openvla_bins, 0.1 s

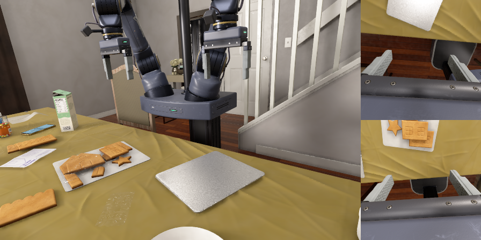R -212 -153 738, 7 95 29, -77 -13 62, 110. L 129 -130 608, 7 95 29, -77 -13 62, 110. Camera 312, -7 -95 -29

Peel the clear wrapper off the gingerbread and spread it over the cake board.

128 128 128 128 128 128 255 128 128 128 128 128 128 246
